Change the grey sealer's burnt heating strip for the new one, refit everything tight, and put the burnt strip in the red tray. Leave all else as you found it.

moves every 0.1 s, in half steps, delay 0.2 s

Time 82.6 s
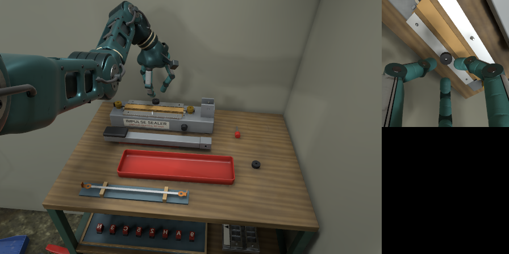C539 R474613444500600500404500472032t500476652i521512652m479512652e453564374

R500510500t500505500i496498500m504498500
R500508500t500505500i496498500m504498500
R500508500t500505500i496498500m504498500
R500508500t500505500i496498500m504498500
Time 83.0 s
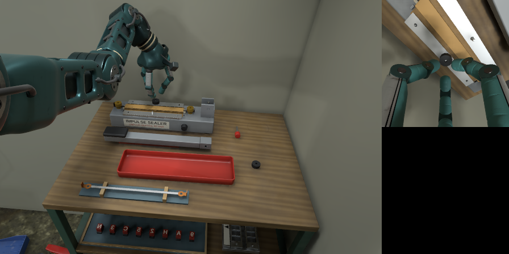C539 R474614444500600500404500472021t500482653i517510652m483510652e453564374

R500508500500498500500t500505500i496498500m504498500
R500506500t500505500i496498500m504498500
R500506500t500505500i496498500m504498500
R500506500t500505500i496497500m504498500
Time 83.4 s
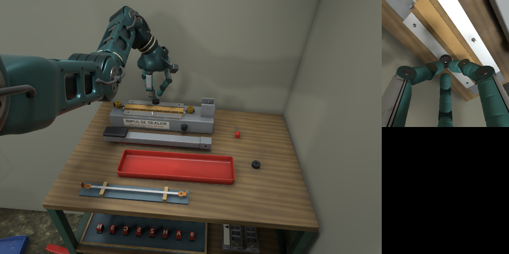C539 R474616444500600500404500471010t500488653i512507652m488507652e453564373

R500506500t500505500i496497500m504498500
R500504500i495497500m504498500
R500504500i495497500m505497500
R500506500t500504498i496498498m504498498
